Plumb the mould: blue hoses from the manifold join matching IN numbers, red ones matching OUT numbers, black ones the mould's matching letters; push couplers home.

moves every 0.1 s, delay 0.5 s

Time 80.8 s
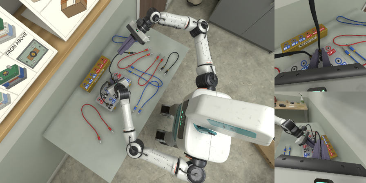C577 R473696349431550448440500580004e590691386 L455751328462573557583499556013e499711217

hold
L501505499
L501503499
L503498497
L505492494
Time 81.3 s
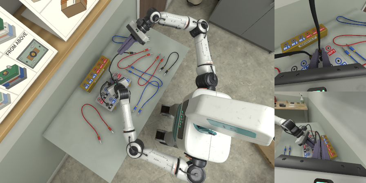C577 R473696349431550448440500580004e590691386 L455750329462572558583499555022e499711217

L507484489
L510476484
L512467481
L512460481499500500523
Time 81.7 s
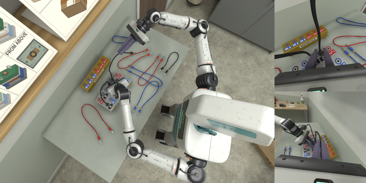C577 R473696349431550448440500580004e590691386 L455749328461572558583500556025e499710216

L510455485
L509455491501501499500
L508461499504501497500
L509471506506502496500
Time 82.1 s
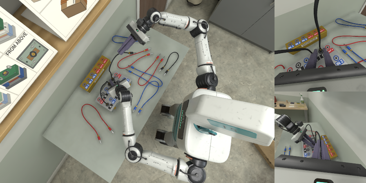C577 R474696349431550448440500580004e590691386 L458742323461572558583500556025e497708211

L513483513510504495500
L516493518513505494500
L517499520515505493500
L518501520516505492500
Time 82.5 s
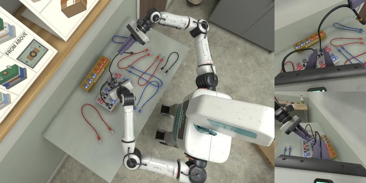C577 R474696349431550448440500580004e590691386 L463723317462571559583499555027e495699206

L518501520516505492500
L518501520516506492500
L518500520516506492500
L518500519516505492500
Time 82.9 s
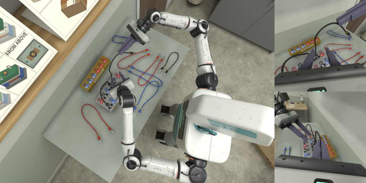C577 R474696349431550448440500580004e590691386 L468715322470565570585486550048e495700205

L519500519516505492500
L519500519516506493500
L518500519516506493500
L517500518516505492500
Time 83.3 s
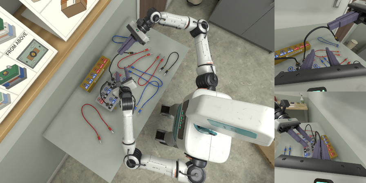C577 R474696348431550448440500580004e590691386 L475715330481551584586467539048e496712205

L516500516514505493500
L513500513512504494500
L509499509508502496500
L505500505505501498500
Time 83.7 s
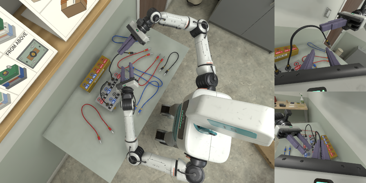C577 R474696348431550448440500580004e590691386 L484715339495528596583448519048e500725206

L502500502
hold
hold
hold
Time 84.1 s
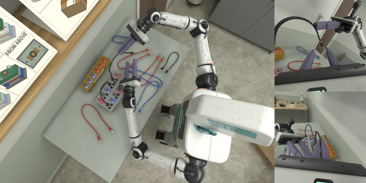C577 R474696349431550448440500580004e590691386 L491715346504507600578437501048e506736211

hold
hold
L500502500
L501503500
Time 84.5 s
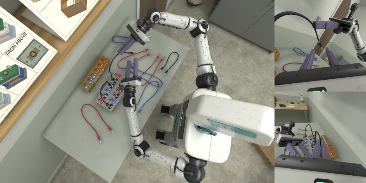C577 R474696348431550448440500580004e590691386 L492715348505502600577436497048e508739212

hold
hold
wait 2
Re497508501
hold
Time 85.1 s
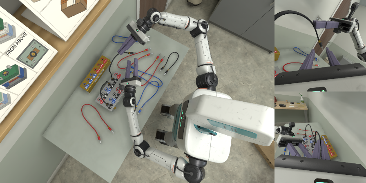C577 R474696349431550448440500580004e590691386 L492716348505502600577436497048e508739212

R500501500e494510500
Re493512500
Re493514500 Le500500500
Re493512500
Re493513499 Le501501500
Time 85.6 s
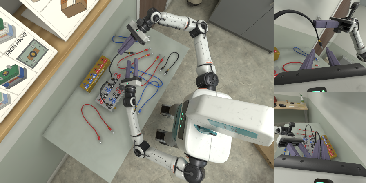C577 R474696348431550448440500580004e589692386 L492715348505502600577436497048e508739212

Re492513499 Le501500499
Re492513498
Re489515497
Re490515497
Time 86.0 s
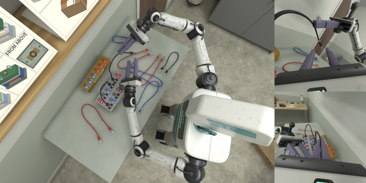C577 R474696349431550448440500580004e587697386 L492716348505502600577436497048e508739212

Re488516496
Re487518495
Re484519493
Re483518492
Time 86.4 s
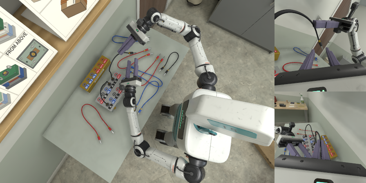C577 R474696348431550448440500580004e583703385 L492716348505502600577436497048e508739212

Re484516492
hold
hold
hold
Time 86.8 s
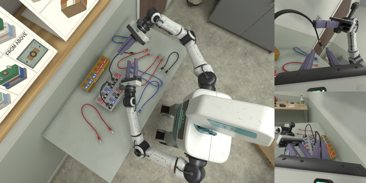C577 R474696349431550448440500580004e578710384 L492716348505502600577436497048e508739212

hold
R501500499 L500502498499501500500
R501501498499500501500 L501503494497503501500
R503503496498500503500 L502505489493505502500
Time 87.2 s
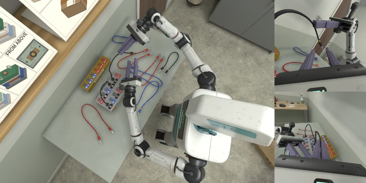C577 R473696348431550448440500580004e572716381 L492716348505502600577436497048e508739212

R505505493496500505500 L503508484490507503500
R509508487494500509500 L504510480488508505500
R512511483492499511500 L504512477487509505500
R515512481490499513500e536533494 L505512476487510505500
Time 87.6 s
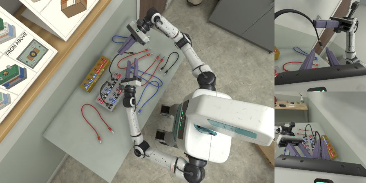C577 R474696348431550448440500580004e572716381 L492716347507503600577436497048e508739212

R515512480489499513500e532541487 L504512476487510505500
R515514480490500512500e526544480 L504512475486510505500
R514513482491500512500e521543476 L504512475486510505500
R511510487493500509500e516534478 L503510477487509504500
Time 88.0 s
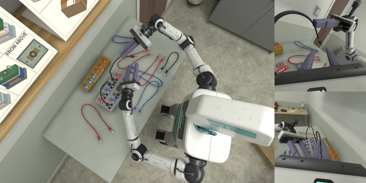C577 R477699344426539445440500580004e580722382 L494720340516519597580440498048e504734208

R508507491495499506500 L502509480489508503500
R505504495497499504500 L502506485492506503500
R502502497 L501504491495504502500
L501502496
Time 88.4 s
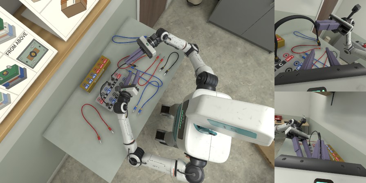C577 R483704335421515440440500580004e594738377 L496725329528540587584446498048e500727204

hold
R500501500
L500500500
hold
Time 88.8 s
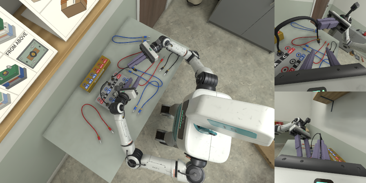C577 R487707332420503439439500580004e600750369 L497728321534553577586449497048e497720203

hold
L499499506500500500488
L498498513500500499500
L498497520
L497496525500500499500
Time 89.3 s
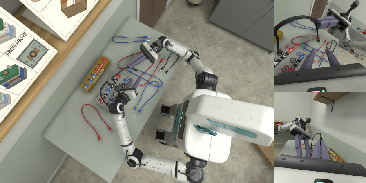C577 R487707332421504439439500579004e600750368 L497729320535554576586450496048e497719203

L498496526
L499498523
L500499516
L500499510
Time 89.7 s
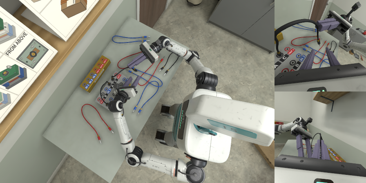C577 R487707332421504439439500579004e600750368 L496728324536554576586449496042e497719206

hold
L499500501
L500500500500500500464
hold
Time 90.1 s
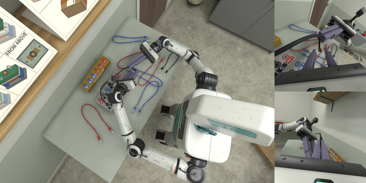C577 R487707332421504439439500579004e600750369 L496727334537554576585448496036e500714217

hold
hold
hold
hold
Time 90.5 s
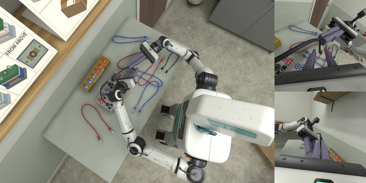C577 R487707332421504439439500579004e600750369 L496727336536554576585448496036e500713219

hold
hold
R500500500500500500518
hold
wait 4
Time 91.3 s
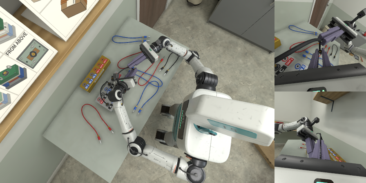C577 R487707332421504439439500579004e600750368 L496727336536554576585448496013e500713219

R502500501
R506500504
R511499507501500499500
R515499511502500498500
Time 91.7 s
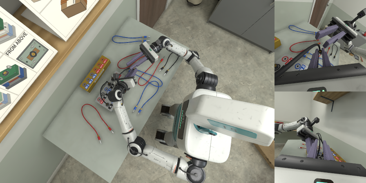C577 R487707332421504439439500579022e600750369 L496727336536554576585448496013e500713219

R516500512504500495500
R514500511507500491500
R511499509509500488500
R510499508509500487500
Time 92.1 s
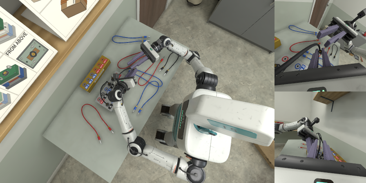C577 R488707333421504439439500579022e601750368 L496727336536554576585448496013e500713219

R510500507510500486500
R511500507510500486500
R511499508510500487500
R510499508510500487500
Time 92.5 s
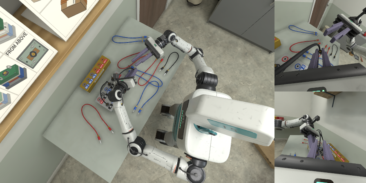C577 R495707338422517440439500580022e605745372 L496727336536554576585448496013e500714219

R509500507508500489500
R506500505505500493500
R503500503503500496500
hold
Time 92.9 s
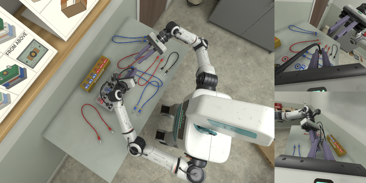C577 R499706341428541445440500580022e607728381 L496727336536554576585448496013e500714219

hold
hold
hold
R498497494501501499528 L496500497500499502500
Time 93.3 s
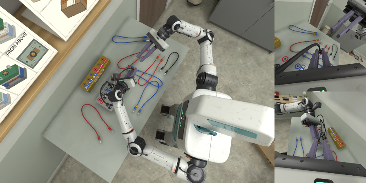C577 R503706344434557450440500580022e608712385 L496727336536554576585448496013e500714219

R495493488502502498500 L492500493499497503500
R491489481502504496500e510437498 L486500487498496505500
R488487476502506495500e505423491 L482501483497496507500
R486486471504507495500 L479501479497495509500
R484482468504508494500 L472502474495493512500
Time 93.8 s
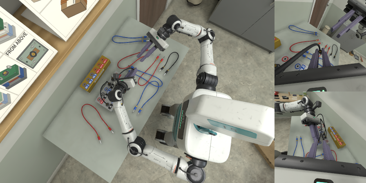C577 R503706344435557450440500580022e608710386 L496727336536554576585448496013e500713219

R485483467503507494500 L468501469494491514500
R489488475502505496500 L466501467494491514500
R494493487501503498500 L465502467495491514500
R497496496 L466501468495491514500
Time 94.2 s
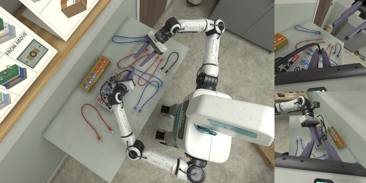C577 R499702337436563456444501583050e611684384 L490727331528558576589455502013e498712214

L468503470495491513500
L473508474495493511500
L479513480496495509500
R500500500 L487519488498497506500
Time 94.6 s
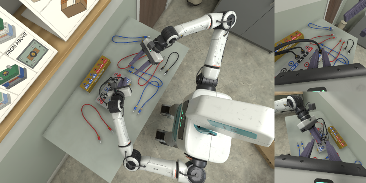C577 R494696324437570466453500588050e605657373 L479728320509567574595471514013e495708201

L494520494499498503500
L498515498
L500509499
L500504500
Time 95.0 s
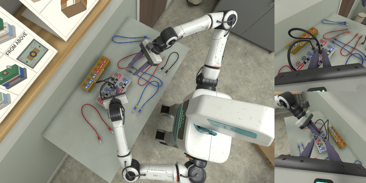C577 R493695322437571467454500589050e604655372 L463730305483572568595494530013e494705191

hold
hold
hold
hold
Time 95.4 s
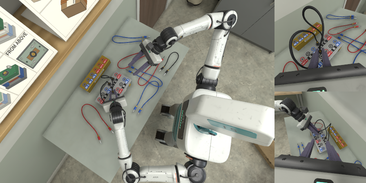C577 R492695322437571467454500589050e604655372 L460737301477572565594501533013e494708187

hold
L500499500
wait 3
L499505499
L499510498
L498513499
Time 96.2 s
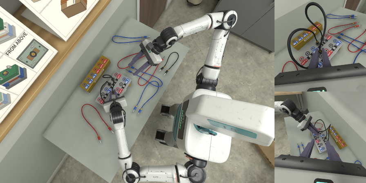C577 R492695322437571467454500589050e604655372 L460738301477572565594501533013e495708187

L498512501
L499511501
L500509500
L500509500
hold
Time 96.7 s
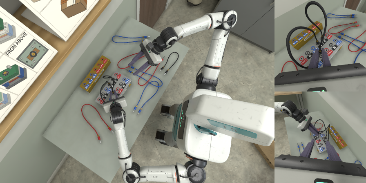C577 R493695323437571467454500589050e604655372 L459740301477572565594500533013e495709187

hold
L500508500499500499500
L500516499498500499500
L500525498497500498500
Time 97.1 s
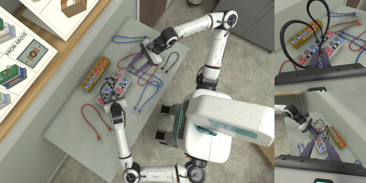C577 R493695322437571467454500589050e604655372 L459744301477572565594501533013e495712186

L500530497496499497500
L499537496494499497500
L499540495493500496500
L499533495
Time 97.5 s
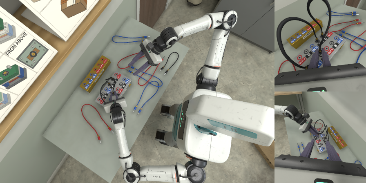C577 R493695322437571467454500589050e604655372 L459746301477573565594500533013e495712187

hold
hold
L500516498496499499500
L500501500499499501500
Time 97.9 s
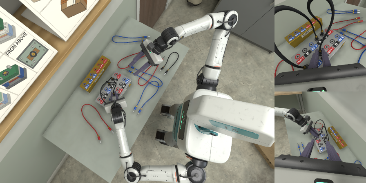C577 R493694322437571467454500589050e604655372 L459750301478573565594500533014e496714187

L500497500500500500500
hold
hold
hold
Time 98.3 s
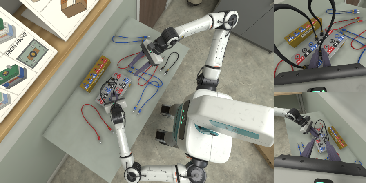C577 R493694322437571467454500589050e604655372 L459750301478572565595499532013e496715187

hold
hold
L500496500
L500494500
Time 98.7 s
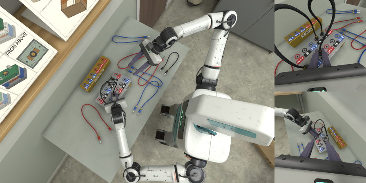C577 R492695323437571467454500589050e604655372 L459750301478572565594500533013e496715186

hold
hold
L500494500501500501512
hold
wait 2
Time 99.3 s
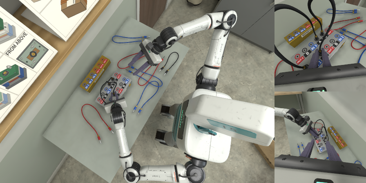C577 R492695323437571467454500589050e604655372 L459750301478573565594500533013e496715186

hold
L501501497
L502496494
L504488488
L505481483
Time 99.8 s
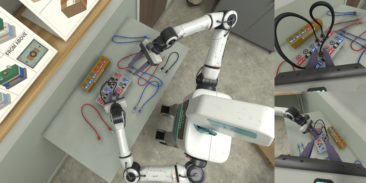C577 R493695322437571467454500589050e604655372 L459748301477572566595500533025e495714186

L507475479
L508472475500500500525
L508471471500499500500
L507472468500498500500
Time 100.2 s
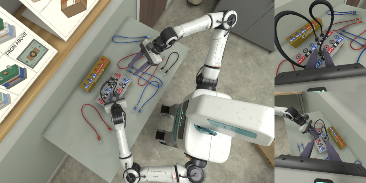C577 R493695322437571467454500589050e604655372 L459747300477572566594500533025e495713185

L506473464500496499500
L504473461500495499500
L504474459500494500500
L504474457500494500500
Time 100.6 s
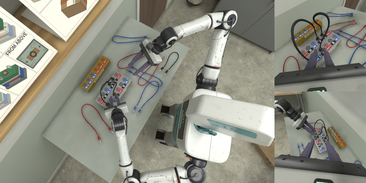C577 R493695323437571467454500589050e604655372 L462737291477572566594500533025e496709177

L504474457500494500500
L503474457500494500500
L503475457500494499500
L503475457500494499500
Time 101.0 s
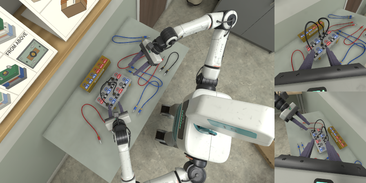C577 R493695322437571467454500589050e604655372 L465725275473571565592500538050e499704164

L504474457500494500500
L504474457500493500500
L503476461500494500500
L502479466500495500500
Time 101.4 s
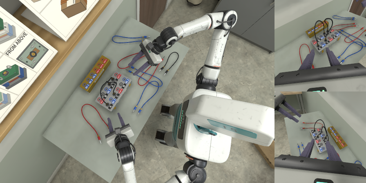C577 R493695322437571467454501589050e604655372 L467713256466571562588501547050e506700150

L501485475499496500500
L501491484
L501496493500499500500
hold
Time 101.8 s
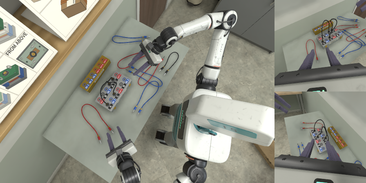C577 R493695322437571467454500589050e604655372 L469701237461570559583500556050e515696138

hold
hold
hold
hold
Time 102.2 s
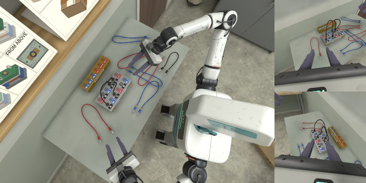C577 R493695322437571467454500589050e604655372 L470695226457571556580500560050e520694133

L499502500
L499503500
hold
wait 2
B500500496
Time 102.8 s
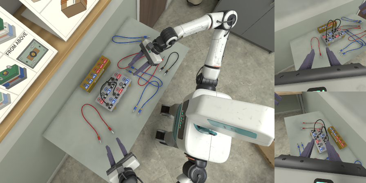C577 R493695322437571467454500589050e604655372 L470694225457570556579500561050e521694133

B500500485
B500500472
R501500501 L500500502 B500500459
B500500448
R501500501 B500500439
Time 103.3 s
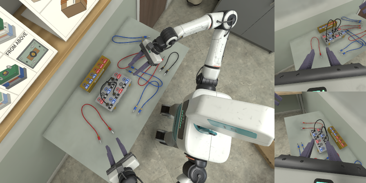C577 R493695323437571467454500589050e604655372 L470695225457570556580500561050e521695133

B500500432
L501499501 B500500428
B500500426
L500500500 B500500427
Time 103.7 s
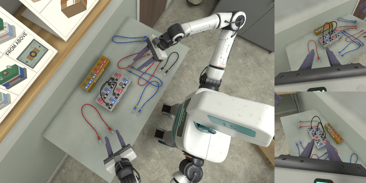C577 R501695332434571474463500593050e614655371 L468695238463570560585500552050e512695139

B500500430
B500500436
B500500444
B500500454
